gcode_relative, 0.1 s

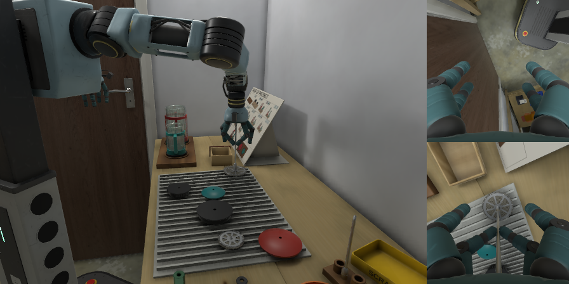R 418 -436 888, 8 1 -100, 19 -98 0, 78, tips 19 -47 131, 19 47 131, -19 8 126, -19 -8 125. L 383 203 999, 0 0 -100, -97 -26 0, 80, tips 19 48 131, 19 -48 131, -19 -48 131, -19 48 131. Base. Camera -470 -758 1201, 86 40 -32, 42 -91 -1

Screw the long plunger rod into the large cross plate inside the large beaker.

T1 G91 G1 X-0.3 Y-2.8 Z0.0 A0.0 B-0.2 C-9.1 S78.4
T2 G91 G1 X0.0 Y0.0 Z0.0 A0.0 B0.0 C0.0 S80.4
